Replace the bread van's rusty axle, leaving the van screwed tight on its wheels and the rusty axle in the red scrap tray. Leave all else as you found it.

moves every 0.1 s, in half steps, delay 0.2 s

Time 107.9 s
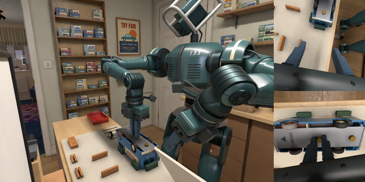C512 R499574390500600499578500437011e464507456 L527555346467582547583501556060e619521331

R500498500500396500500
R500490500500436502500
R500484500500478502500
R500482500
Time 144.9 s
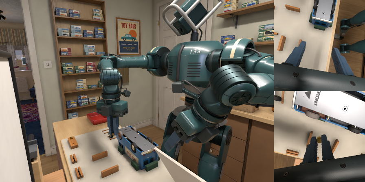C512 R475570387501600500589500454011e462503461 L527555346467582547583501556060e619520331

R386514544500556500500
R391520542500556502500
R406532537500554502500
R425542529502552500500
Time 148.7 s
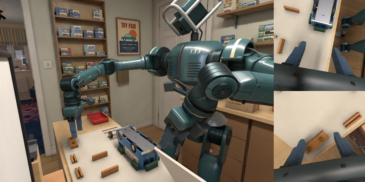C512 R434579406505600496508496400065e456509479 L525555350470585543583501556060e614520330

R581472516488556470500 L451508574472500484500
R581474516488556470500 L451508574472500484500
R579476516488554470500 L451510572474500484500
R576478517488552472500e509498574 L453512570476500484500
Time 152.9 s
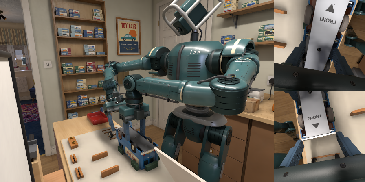C512 R483577414530584454416501445076e458514512 L498574390499600500583501555060e559522347

L500500500500500500460
L500500500500500500460
L500500500500500500460
L500500500500500500460
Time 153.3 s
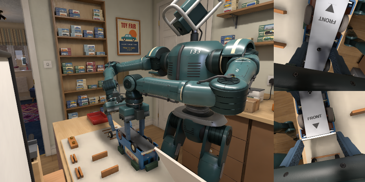C512 R483577414531583454416501445076e458514512 L498574390500600500583500555052e559522347

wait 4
R500500500500500500513
hold
hold
hold
R497492506
R489472517
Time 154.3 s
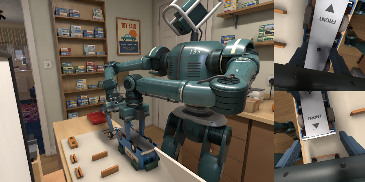C512 R483577414531583454416501445089e458514512 L498574390500600500583501555052e559522347

R487456520500506500460 L500494500
R492456515502522500460 L500478500
R497464506502540500460 L497464493
R503474494502554500460 L491464480
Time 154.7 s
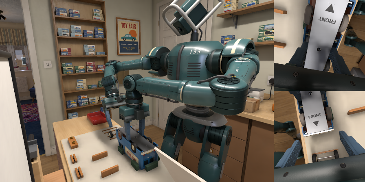C512 R482571416530583454415501447087e459512516 L498573390500600500583500555052e559522347

R508482487502562500461 L484472461
R512486486502564498500 L475482438498500500500
R510484485502566498500 L467490420
R510484487502566498500e485500449 L466492416
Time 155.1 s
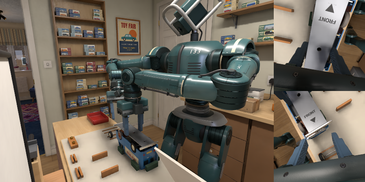C512 R482565416511584448402501481051e459510518 L496567386500600500583500555052e559518346

R512486490502566498500 L466492414498500500500
R512486490502568500500 L466492414
R512490488502566500500 L467492422
R513496484502560498500 L473494437
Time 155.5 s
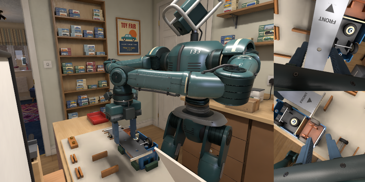C512 R485562413486586450404502529030e456510507 L489565368500600499583500555052e560515345

R511506479502554498500 L482494457498500500500
R510516473502546500500e509514410 L493496481
R513524468502536500500 L499498496
R511528467500530500500
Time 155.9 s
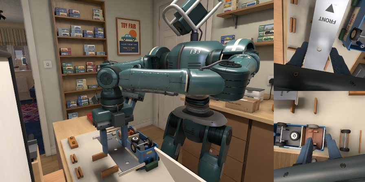C512 R487561410468586461423501564030e455514487 L484564355500600499583500555052e557513347

R508524473500522500500
R506512485
R503502496500502500500
hold
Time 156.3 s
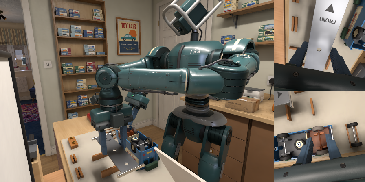C512 R489566403459587472444500583030e459518472 L483564353501600498583501555052e557512347

hold
R500520500500500500485
R500536500
R500540500
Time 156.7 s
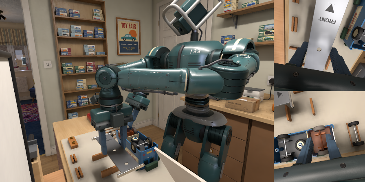C512 R490567403458587473445500584030e459518471 L483563354501600498583501555052e557512347

R500534500502498500500
R500532502
R500526500
R500516502
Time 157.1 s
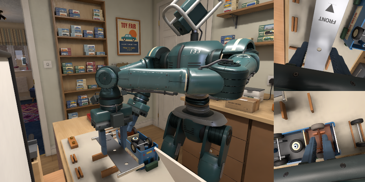C512 R490575403458587473445499584015e460522471 L483564353501600498583501555052e557512347

hold
hold
R500498500498500500485
hold
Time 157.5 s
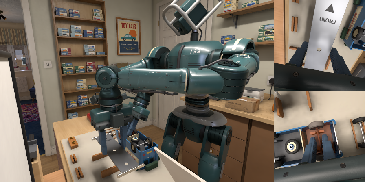C512 R489578403458587473445499583015e460524472 L483564353501600498583501555052e557512347

hold
hold
hold
hold
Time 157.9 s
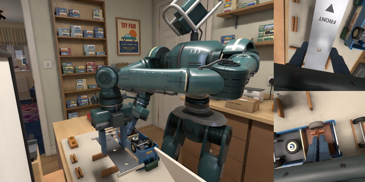C512 R489578403458587472445500583003e460524472 L483564353501600498583501555052e557512347

R500476500
R500450500
R497438508e490462502
R487440520
R466460550
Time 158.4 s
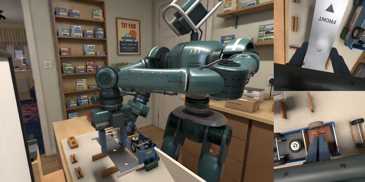C512 R490573403459587472445500583003e460521472 L483564353501600498583501555052e557512347

R448484579
R433500599
R428504607
R427506611e522476667
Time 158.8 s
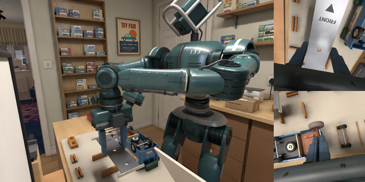C512 R483564413459587472445500583003e456515485 L483564353501600498583501555052e557513347

R425504612e544472666
R424504614e565470663
R424506614502502500500e579470649
R425504612
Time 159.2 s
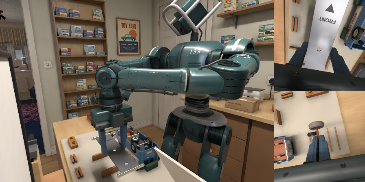C512 R466565436459587472445500583003e460511521 L483563353501600498583501555052e557512347

R427506611
R430512605
R435520600
R445530585
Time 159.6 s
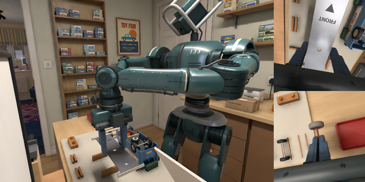C512 R450566460459587473445500584003e479505549 L483563353501600498583501555052e557513347

R453536570
R464536555e520498513
R471530542e513502508
R484516524
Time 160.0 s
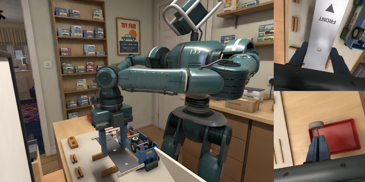C512 R438573479458587473445500584003e491500559 L483563353501600498583501555052e557513347

hold
R500500500
hold
R500504500
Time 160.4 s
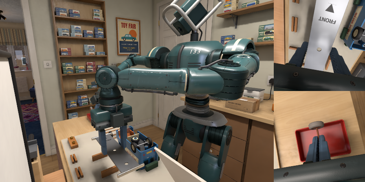C512 R434577485458587473445500584003e493500560 L483564353501600498583501555052e557513347

R502520500500498500500
R502536500
R502546500
R502548500
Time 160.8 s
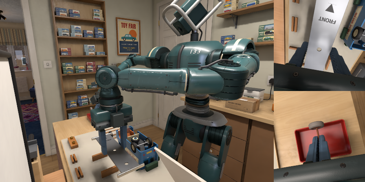C512 R434579485458587473445500584003e492501559 L483563353501600498583501555052e557513347

R502542500
R500534500
R500526500
R500518500
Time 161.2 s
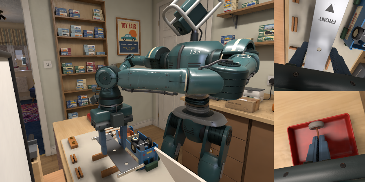C512 R434588485459587473445500583003e488502557 L483563353501600498583501555052e557513347

R500510500
hold
hold
R498502500500500500500
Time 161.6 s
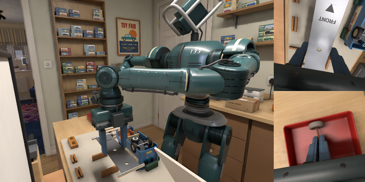C512 R434592485458586472445500583003e486503556 L483563353500600498583501555052e557512347

hold
hold
hold
R500500500
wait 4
R500500500500500500513
hold
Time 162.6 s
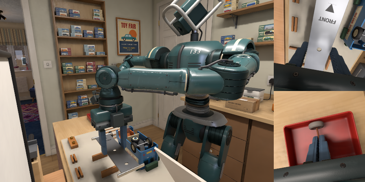C512 R434591485458586472445499583003e487503556 L483563353501600498583501555052e557513347

hold
hold
R500488500500500498500
R502468502
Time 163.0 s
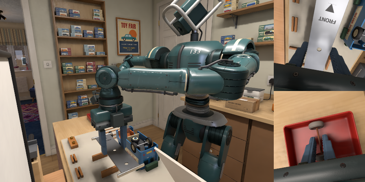C512 R434592485458587473445499583016e487503556 L483563353501600498583501555052e557513347

R507450497500500500530
R515436484
R529442458
R547464426
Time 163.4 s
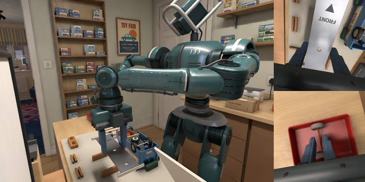C512 R435585484459587473445500583019e489501558 L483563353501600498583501555052e557513347

R561482404
R566490395498500500500
R568490393498500502500
R570490393
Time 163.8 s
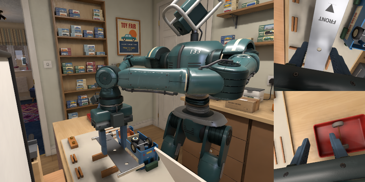C512 R444576470459587473445500583046e484503554 L483563353501600498583501555052e557513347

R570492395e419536391
R566498399e427532380
R558504410e443530380
R551514427e463532393
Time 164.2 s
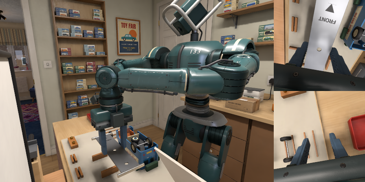C512 R459574447458586472445500583046e467511535 L483563354501600498583501555052e557513347

R541518441e476526414
R532520450
R521516467
R510508487
